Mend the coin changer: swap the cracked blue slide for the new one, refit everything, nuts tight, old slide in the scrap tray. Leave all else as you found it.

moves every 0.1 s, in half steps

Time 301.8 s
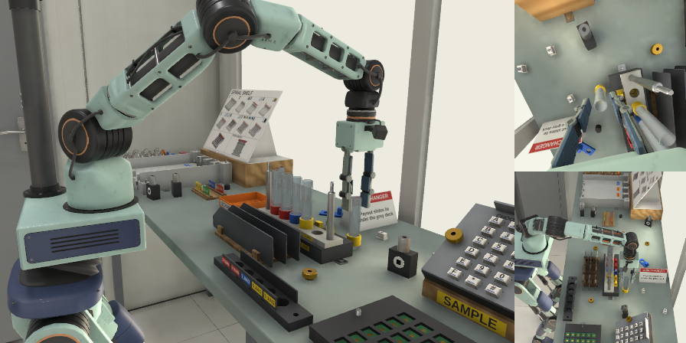C512 R558566476500600499413500450044e486473431

hold
hold
R500492500
R500480500
R500466500
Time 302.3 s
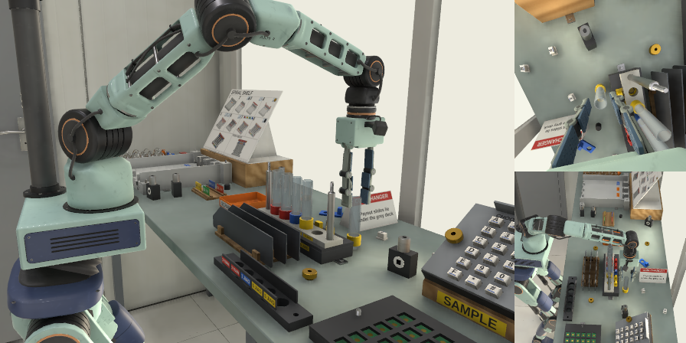C512 R558563476500600499413500450044e486472431

R500456500e492492500
R494452500
R480452501
R460450505
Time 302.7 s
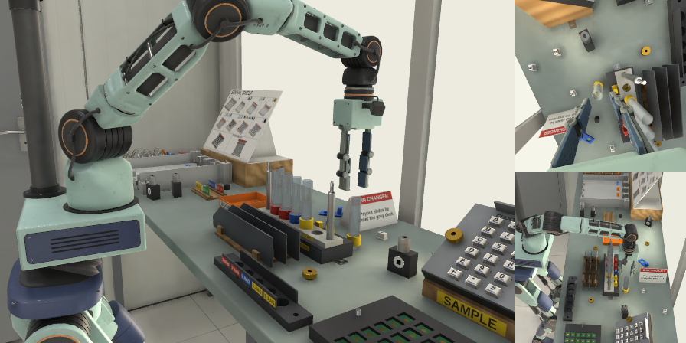C512 R555552476500600499413500450044e482468431

R440450508
R436460506
R442474506
R444486506
